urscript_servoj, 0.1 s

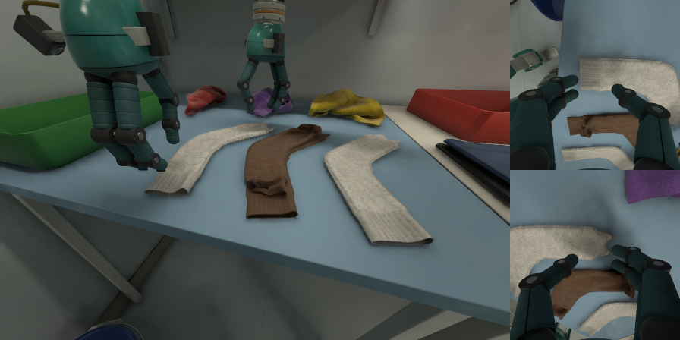R joints 97 58 -70 84 -89 85 -56, 575 -193 66, -1 5 -100, 22 -97 -5, 47, tips 0 -33 145, 12 31 147, -12 31 147. L joints 98 41 -68 113 -100 93 69, 418 18 68, 6 -2 -100, 92 -38 6, 47, tips 0 33 146, 12 -31 146, -12 -32 147. Torso joints 409. Base. Head -20 35. Camera 182 -30 174, 77 -28 -58, -34 -94 0
servoj([1.6962, 1.0080, -1.2203, 1.4587, -1.5591, 1.4867, -0.9742]) # right
rq_move(160) # right
set_thumb([0.000, -0.033, 0.145]) # right
set_index([0.012, 0.031, 0.147]) # right
set_middle([-0.012, 0.031, 0.147]) # right
servoj([1.7075, 0.7139, -1.1882, 1.9729, -1.7524, 1.6208, 1.2119]) # left
rq_move(160) # left
set_thumb([0.000, 0.033, 0.146]) # left
set_index([0.012, -0.031, 0.146]) # left
set_middle([-0.012, -0.032, 0.147]) # left
set_torso([0.409])
set_base([0.000, 0.000, 0.0000])
set_head([-0.3492, 0.6188])

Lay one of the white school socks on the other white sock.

servoj([1.7000, 0.9783, -1.2406, 1.4646, -1.5935, 1.4856, -0.9283]) # right
rq_move(183) # right
set_thumb([0.000, -0.025, 0.144]) # right
set_index([0.012, 0.024, 0.146]) # right
set_middle([-0.012, 0.024, 0.146]) # right
servoj([1.7017, 0.6916, -1.1987, 1.9167, -1.7463, 1.6159, 1.1774]) # left
rq_move(184) # left
set_thumb([0.000, 0.024, 0.144]) # left
set_index([0.012, -0.025, 0.145]) # left
set_middle([-0.012, -0.025, 0.146]) # left
set_base([0.000, 0.000, -0.0001])
